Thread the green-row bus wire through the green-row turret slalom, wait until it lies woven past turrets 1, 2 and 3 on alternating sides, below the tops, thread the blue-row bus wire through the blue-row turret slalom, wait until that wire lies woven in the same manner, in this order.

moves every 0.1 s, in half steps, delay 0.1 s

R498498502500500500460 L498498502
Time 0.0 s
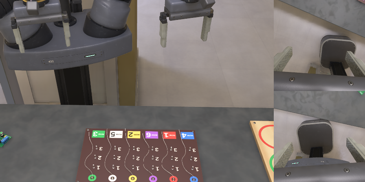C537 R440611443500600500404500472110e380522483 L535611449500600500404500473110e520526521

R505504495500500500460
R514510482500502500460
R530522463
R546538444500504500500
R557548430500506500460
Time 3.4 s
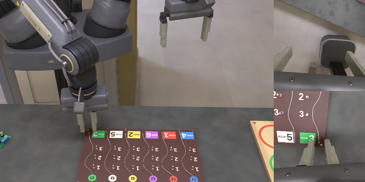C537 R470652406500600500401500487020e419551448 L535610449500600500404500473110e520526522

hold
R498498502500500500480
hold
hold
hold
hold
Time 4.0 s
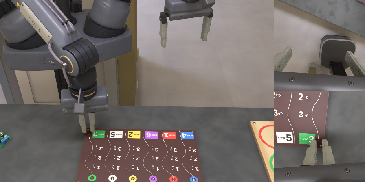C537 R470653406500600500401500487003e419551448 L535610449500600500404500473110e520526522

hold
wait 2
R499494506500504500500
R502490511500506500500
R505488515500506498500
R507488518500506500500
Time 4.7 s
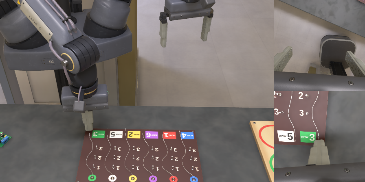C537 R470651407500600500401500489000e419550448 L535610449500600500404500473110e520526522

R507488516500506500500
R508490512500506500500
hold
hold
hold
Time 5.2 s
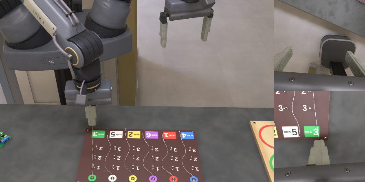C537 R472650409500600500400500494000e420549450 L535611449500600500404500473110e520526522

R505498505
R511496506
R519496506
R524498505
R526500505
R524502505
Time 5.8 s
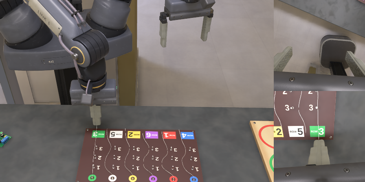C537 R476649409500600500400500494000e423550451 L535610449500600500404500473110e520526522

R520510504
R511516504
R503516505
R497514506
R488508508
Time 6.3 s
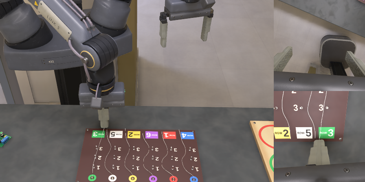C537 R480652409500600500400500494000e427553450 L535610449500600500404500473110e520526522

R482500507
R480492506
R481490504
R481490504
R481494504
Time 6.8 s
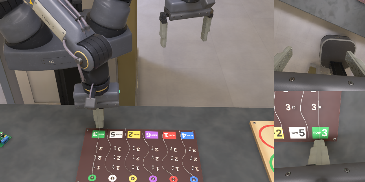C537 R477652409500600500400500494000e424551450 L535610449500600500404500473110e520526522

R481498504
R485502503
R489510504
R495516505
R501514506
